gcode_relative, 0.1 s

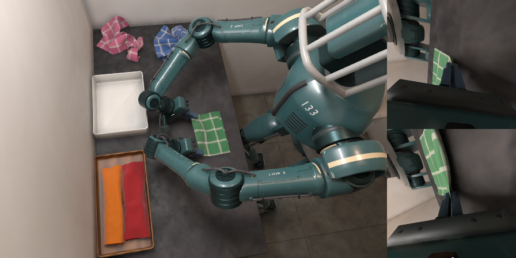R 370 -139 30, -76 6 -65, 65 1 -76, 5. L 372 12 30, -75 -5 -66, 66 -1 -75, 5. Camera 511 372 1063, -12 -40 -91, -99 15 6

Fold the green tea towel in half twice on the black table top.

T1 G91 G1 X3.5 Y-0.2 Z-0.5 A0.0 B0.0 C0.0 S3.9
T2 G91 G1 X3.2 Y0.5 Z0.2 A0.0 B0.0 C0.0 S6.9
